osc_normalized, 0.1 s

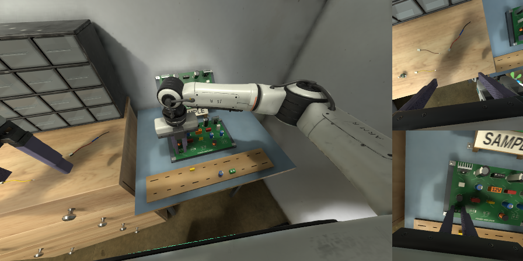R 439 10 889, 0 0 -100, 13 -99 0, 20. L 330 350 1036, 0 0 -100, 0 -100 0, 128. Base. Head -8 49. Camera 147 -11 1332, 65 -9 -75, -14 -99 0

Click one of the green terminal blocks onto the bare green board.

[0.001, 0.000, -0.039, 0.000, 0.000, 0.000, 1.00, 0.000, 0.000, 0.000, 0.000, 0.000, 0.000, -1.00, 0.000, 0.000, 0.000, 0.000, 0.000]
